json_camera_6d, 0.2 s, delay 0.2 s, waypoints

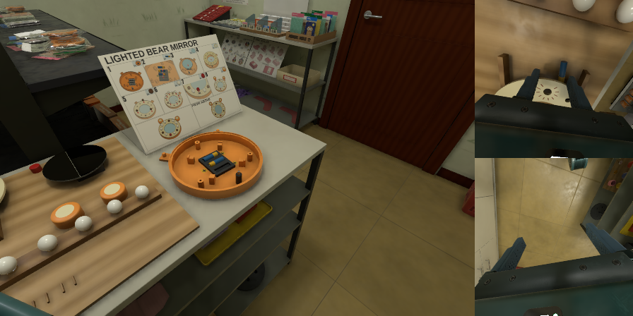R 415 116 239, 0 78 63, -95 -19 23, 110. L -576 170 401, 0 78 63, -74 43 -52, 50. Base. Head 17 39. Camera 449, 0 -78 -63
{"right": {"position": [0.415, 0.116, 0.239], "rotation": [-0.297, 0.602, -0.741, -0.955, -0.187, 0.230], "gripper": 0.110}, "left": {"position": [-0.576, 0.170, 0.401], "rotation": [0.674, 0.463, -0.576, -0.739, 0.427, -0.521], "gripper": 0.050}, "base": [0.000, 0.000, 0.000], "head": [0.301, 0.682]}

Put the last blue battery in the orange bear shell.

{"right": {"position": [0.415, 0.116, 0.239], "rotation": [-0.297, 0.602, -0.741, -0.955, -0.187, 0.230], "gripper": 0.110}, "left": {"position": [-0.581, 0.178, 0.382], "rotation": [0.768, 0.402, -0.499, -0.641, 0.486, -0.594], "gripper": 0.037}, "base": [0.000, 0.000, 0.000], "head": [0.285, 0.682]}
